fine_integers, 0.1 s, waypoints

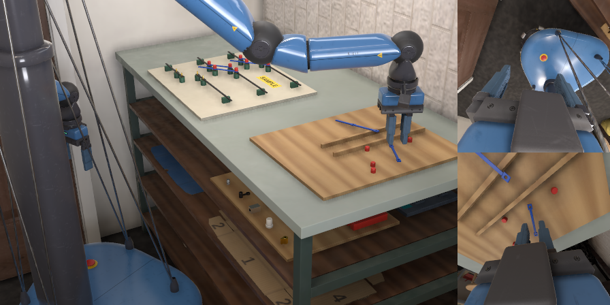R 399 -709 830, 0 0 -100, 62 -79 0, 22. L 151 216 597, 0 0 -100, 0 -100 0, 94. Base. Camera -894 -1244 1508, 69 56 -46, 62 -79 -4
39911,-70874,83049,-29676,-10293,-25,2196,15051,21568,59655,-31414,0,5,9400,0,0,0

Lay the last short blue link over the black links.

39913,-70917,82893,-29716,-10272,-16,2196,15049,21593,59645,-31416,0,4,9400,8,0,4
